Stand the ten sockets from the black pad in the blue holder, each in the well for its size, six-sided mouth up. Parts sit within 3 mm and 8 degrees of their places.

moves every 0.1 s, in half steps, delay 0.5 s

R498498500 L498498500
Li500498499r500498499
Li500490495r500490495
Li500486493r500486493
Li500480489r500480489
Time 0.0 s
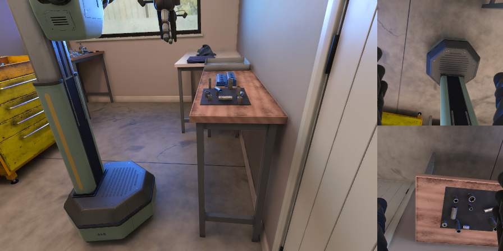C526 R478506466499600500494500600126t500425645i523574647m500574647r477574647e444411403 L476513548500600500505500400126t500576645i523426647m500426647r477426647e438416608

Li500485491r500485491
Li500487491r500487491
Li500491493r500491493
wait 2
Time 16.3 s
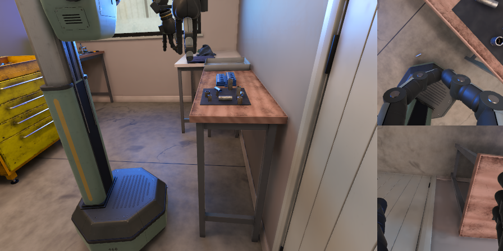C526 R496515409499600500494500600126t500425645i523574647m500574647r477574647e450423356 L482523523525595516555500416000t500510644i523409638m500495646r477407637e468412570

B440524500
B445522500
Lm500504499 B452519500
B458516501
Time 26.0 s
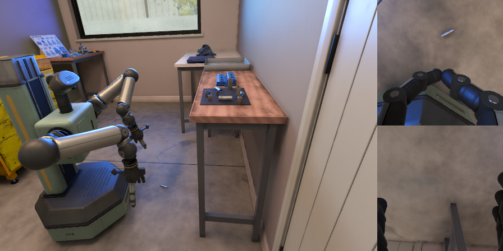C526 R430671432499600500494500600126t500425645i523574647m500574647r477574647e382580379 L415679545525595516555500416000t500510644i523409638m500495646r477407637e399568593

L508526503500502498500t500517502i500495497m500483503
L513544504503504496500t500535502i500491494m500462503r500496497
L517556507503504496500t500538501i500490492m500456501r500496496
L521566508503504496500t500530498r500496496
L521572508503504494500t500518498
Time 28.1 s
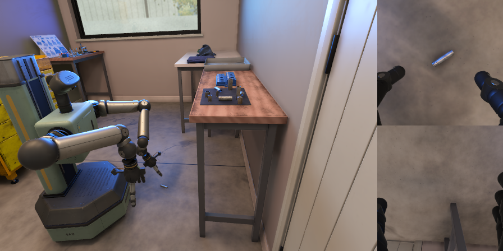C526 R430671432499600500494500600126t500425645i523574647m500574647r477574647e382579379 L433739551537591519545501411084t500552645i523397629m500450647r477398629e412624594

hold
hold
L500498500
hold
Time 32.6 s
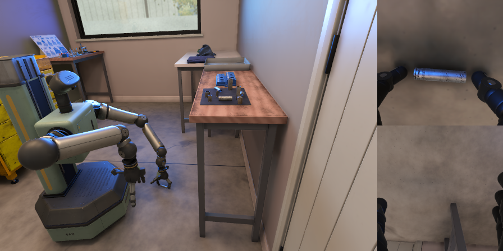C526 R430672432499600500494500600126t500425645i523574647m500574647r477574647e382579379 L440775552500600501590500457077t500548645i523397629m500453647r477397629e404653593

Lt500495500m500505500
Lt500492500m500509500
Lt500489500m500511500
Lt500490500m500510500
Lt500494500i500501501m500510499r500501501
Lt500485498i500503503m500523495r500503503
Lt500477495i500506505m500536489r500506505
Lt500475493i500508506m500535488r500508506
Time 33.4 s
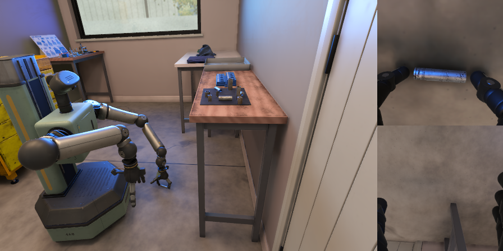C526 R430672432499600500494500600126t500425645i523574647m500574647r477574647e382579379 L440775552500600501590500457070t500545645i523397629m500457647r477397629e404653593

Lt500474493i500506505m500535488r500506505
Lt500477495i500506505m500532491r500506505
Lt500480496i500507505m500529492r500507505
Lt500481497i500505504m500527493r500505504
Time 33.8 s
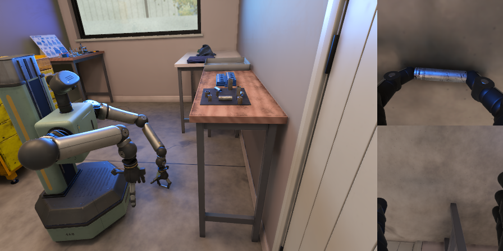C526 R430672432499600500494500600126t500425645i523574647m500574647r477574647e382579379 L440775552500600500590500457056t500538645i523398630m500465646r477398630e404653593

Lt500483497i500503502m500526493r500503502
Li500503502m500525494r500503502
Lm500524494r500502501
Lt500484497
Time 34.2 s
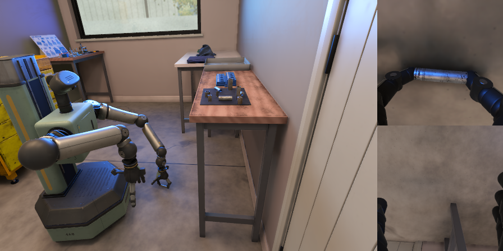C526 R430672432499600500494500600126t500425645i523574647m500574647r477574647e382579379 L440775552500600500590500457053t500537644i523406636m500466646r477406636e404653593

L500496500r500501501
L500484500m500523494r500503501
L500464500r500502501
L496438501
L492418501m500524494r500503501
L490406500
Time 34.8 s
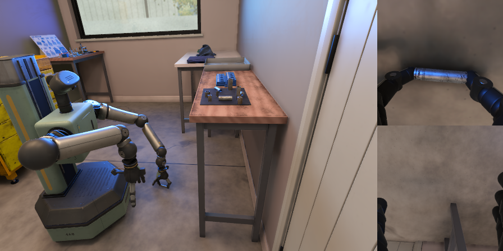C526 R430672432499600500494500600126t500425645i523574647m500574647r477574647e382579379 L440775552500600500590500457054t500537645i523413641m500465646r477413641e404653593

L486398500
L484394499r500504502
L484394499
L484394499
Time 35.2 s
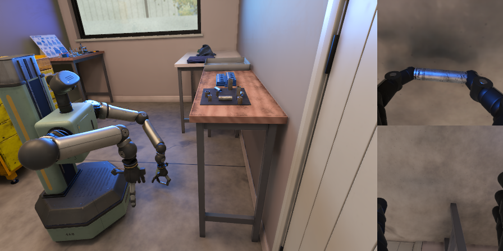C526 R430672432499600500494500600126t500425645i523574647m500574647r477574647e382579379 L439766552500600501590500457054t500537645i523413641m500465646r477415642e404649597

L482396501e498442522
L482396501e499430520
L482396499e502410511
L482396499e501392504
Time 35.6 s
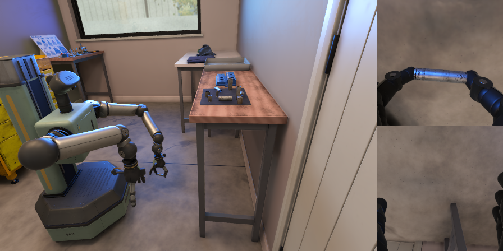C526 R430672432499600500494500600126t500425645i523574647m500574647r477574647e382579379 L436744552501600500590500457054t500537645i523413641m500465646r477420644e404638606

L482392499e496390501
L480394501e485398504
L482396501e477398504
L482396501e474408500
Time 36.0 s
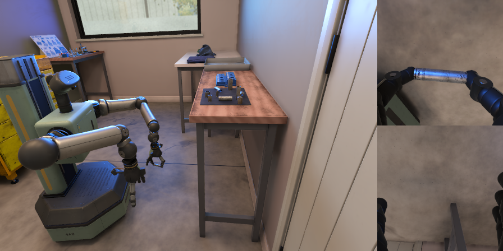C526 R430672432499600500494500600126t500425645i523574647m500574647r477574647e382579379 L432722552501600500590499457054t500537645i523413641m500465646r477422645e403624612

L482400499e471426505
L482410499e469430503
L484422499e469438501
L490442500e478458500
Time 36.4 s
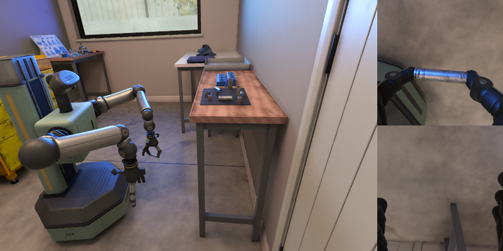C526 R430672432499600500494500600126t500425645i523574647m500574647r477574647e382579379 L428699552501600500590499457054t500537645i523413641m500465646r477422645e402602613

L492464499e487480502
L496482499e496492501
Le500498500
hold
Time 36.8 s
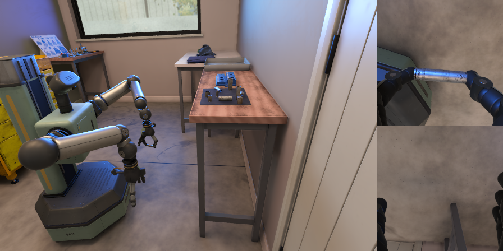C526 R430672432499600500494500600126t500425645i523574647m500574647r477574647e382580379 L424679552501600500590500457054t500537645i523413641m500465646r477422645e395584614

hold
hold
R498494500 L498496500
R498488500e502490500 L498490500498500500500e500492502
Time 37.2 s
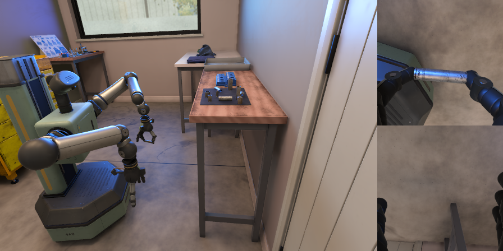C526 R430672432499600500494500600126t500425645i523574647m500574647r477574647e382580379 L423672552500600500590500457054t500537645i523413641m500465646r477422645e391578614

R500482502e504482503 L498482500e500484502
R500476502e504476503 L500476502e502476500
R500472500e502472502 L500472502e502472498
R500464500e502464500 L500464500e502466498
R498458500e502460500 L498458500e502460498
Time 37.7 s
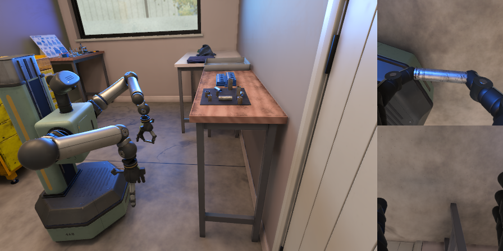C526 R429671432499600500494500600126t500425645i523574647m500574647r477574647e382579379 L423672551500600500590500457054t500537645i523413641m500465646r477422645e391578614

R498452500e502456500 L498452500e502456498
R498446500e500452502 L498446500e500452498
R500444502e500452502 L500444500e498452498
R500448502e502456502 L500450502e500456498
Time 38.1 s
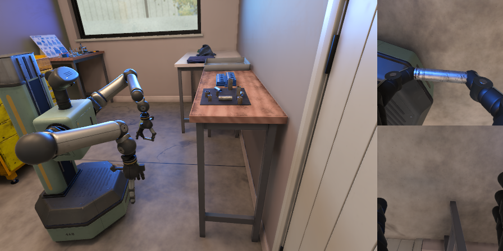C526 R430666432499600500494500600126t500425645i523574647m500574647r477574647e382574379 L423666552500600500590500457054t500537645i523413641m500465646r477422645e391573615

R500454500e502456502 L500454502e502458498
R498458500e502458502 L498460500e502460498
R498458500e502460502 L498458500e502460498
R500456500e502458502 L498456502e502460498
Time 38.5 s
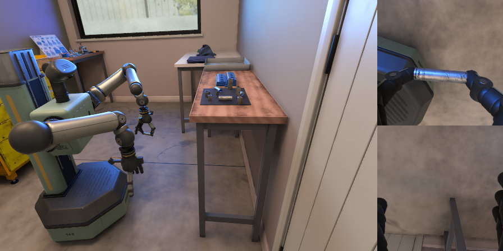C526 R430655432499600500494500600126t500425645i523574647m500574647r477574647e382565379 L423655551500600499590500457054t500537645i523413641m500465646r477422645e391563615

R500456500e502456502 L500456502e502458498
R498458502e504458503 L500460500e503460496
R498460502e504460501 L500460500e505462497
R498458500e504458501 L498456500e502460498
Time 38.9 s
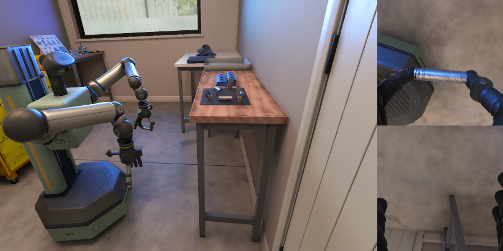C526 R430645432499600500494500600126t500425645i523574647m500574647r477574647e381555379 L423646551500600499590500457054t500537645i523413641m500465646r477422645e390553615

R500454500e502456502 L498454502e500456498
R500454502e502458502 L498456502e500458498
R498458502e502460502 L498460500e502462498
R498460500e502460500 L498458500e502462498
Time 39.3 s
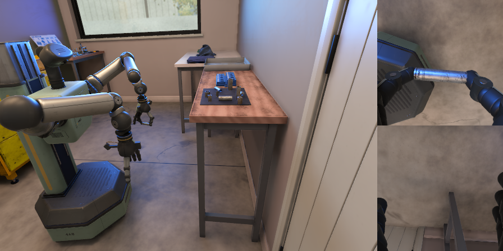C526 R430636432499600500494500600126t500425645i523574647m500574647r477574647e381546379 L423637552500600500590500457054t500537645i523413641m500465646r477422645e390544615

R498458500e504460501 L498458500e502460498
R500454500e504458503 L500456502e502458498
R500456500e504458503 L500458502e503458496
R498454502e502456502 L498454500e502458498
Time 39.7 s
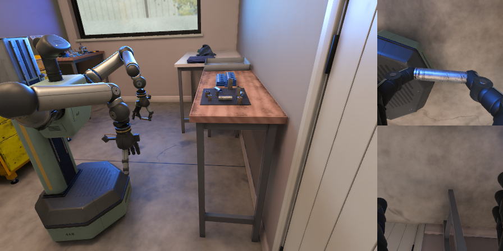C526 R430627432499600500494500600126t500425645i523574647m500574647r477574647e382537379 L423627552500600500590500457054t500537645i523413641m500465646r477422645e390535615

R498456502e502456502 L498456500e502458498
R498456500e502458502 L498456502e502458498
R498458500e504458503 L500456502e502460498
R498454500e502456502 L498454500e502458498
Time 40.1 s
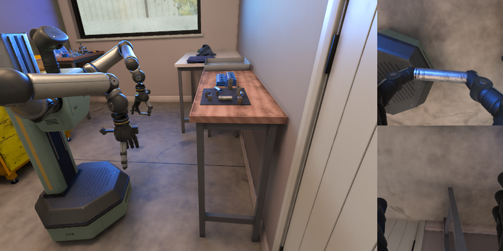C526 R430618432499600500494500600126t500425645i523574647m500574647r477574647e382528379 L423618552500600500590500457054t500537645i523413641m500465646r477422645e390526615

R498454502e502456502 L498454500e503458496
R500456502e504458503 L498458500e503458496
R500458502e504460503 L500458502e502460498
R498458500e504460503 L498458502e502462498
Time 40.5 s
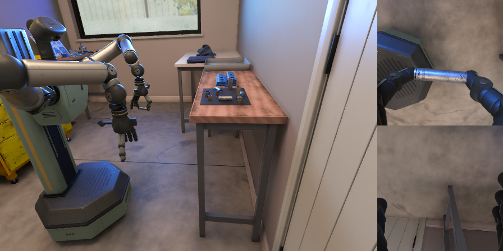C526 R430609432499600500494500600126t500425645i523574647m500574647r477574647e381519379 L423609552500600500590500457054t500537645i523413641m500465646r477422645e390517615

R498456500e502458500 L498456500e502460498
R498456500e502456502 L498456500e503458496
R498458502e504458503 L498458502e503460496
R498456502e504460503 L498458502e502460498
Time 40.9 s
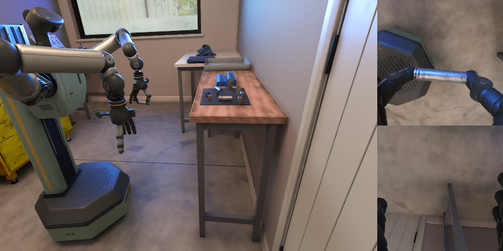C526 R430599432499600500494500600126t500425645i523574647m500574647r477574647e381510379 L423600551500600500590500457054t500537645i523413641m500465646r477422645e390507615

R498458500e504460503 L498458502e502460498
R498456500e502456502 L500454500e503458496
R498456500e504458503 L498456500e503460496
R500456502e504458503 L498458500e503460496
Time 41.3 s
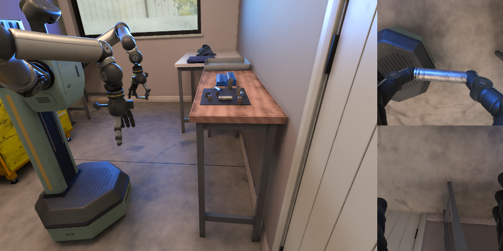C526 R430590432499600500494500600126t500425645i523574647m500574647r477574647e381501379 L423591551500600500590500457054t500537645i523413641m500465646r477422645e390498615

R498462502e504460503 L498462502e505462497
R498466502e506460503 L500466502e507462497
R498472500e506468501 L498474502e507468497
R498480500e504478503 L498480500e505480497
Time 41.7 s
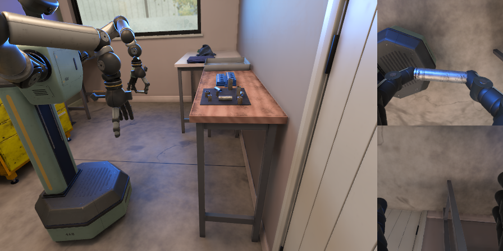C526 R430581432499600500494500600126t500425645i523574647m500574647r477574647e381492379 L423582551500600500590500457054t500537645i523413641m500465646r477422645e390489615

R498486502e502488502 L498486500e502490498
R498492502
hold
hold
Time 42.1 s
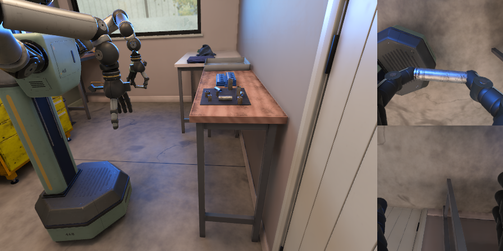C526 R430574432499600500494500600126t500425645i523574647m500574647r477574647e382483379 L423574552500600500590500457054t500537645i523413641m500465646r477422645e391481615

R498494500 L498494502
R498488500e502490502 L498488502e503490496
R498480502e504480503 L498478500e503480496
R498470502e504470503 L498470500e503470496
R498460502e504462503 L498462502e502464498
